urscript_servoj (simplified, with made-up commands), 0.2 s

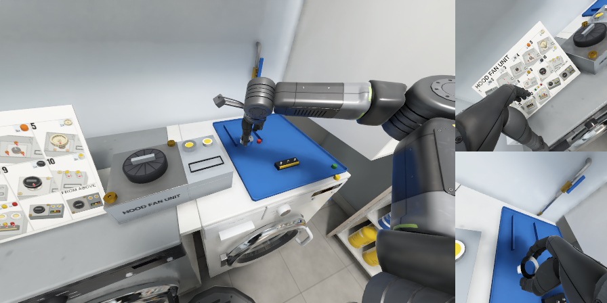R joints 127 49 -114 109 70 -81 89, 540 -265 108, 0 0 -100, 87 -50 0, 43, tips 15 17 125, 24 74 125, 6 76 125, -10 42 56, -22 42 51. L joints 127 100 -78 124 97 -92 20, 331 421 204, 0 0 -100, -100 9 0, 96, tips 15 12 123, 21 -106 124, 4 -106 125, -13 -107 122, -28 -104 102. Torso joints 204. Base. Head -20 35. Camera 141 -29 446, 69 -28 -67, -34 -94 5
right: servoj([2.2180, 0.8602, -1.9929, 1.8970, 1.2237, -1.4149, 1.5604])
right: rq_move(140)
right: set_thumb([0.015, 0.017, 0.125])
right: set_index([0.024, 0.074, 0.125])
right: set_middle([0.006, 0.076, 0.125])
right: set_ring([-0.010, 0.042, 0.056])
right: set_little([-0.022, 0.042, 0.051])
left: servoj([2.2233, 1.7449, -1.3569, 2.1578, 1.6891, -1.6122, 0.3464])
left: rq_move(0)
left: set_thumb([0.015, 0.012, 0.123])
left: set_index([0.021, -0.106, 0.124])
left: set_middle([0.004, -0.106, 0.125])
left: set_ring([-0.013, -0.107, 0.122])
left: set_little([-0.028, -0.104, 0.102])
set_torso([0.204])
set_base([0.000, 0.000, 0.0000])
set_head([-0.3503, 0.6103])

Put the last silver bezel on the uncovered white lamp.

right: servoj([2.2128, 0.6870, -1.9588, 1.8210, 1.2841, -1.4486, 1.6388])
right: rq_move(179)
right: set_thumb([0.016, 0.026, 0.124])
right: set_index([0.024, 0.070, 0.125])
right: set_middle([0.006, 0.072, 0.124])
right: set_little([-0.021, 0.041, 0.051])
left: servoj([2.2236, 1.7455, -1.3563, 2.1569, 1.6902, -1.6125, 0.3457])
set_base([0.000, 0.000, -0.0002])
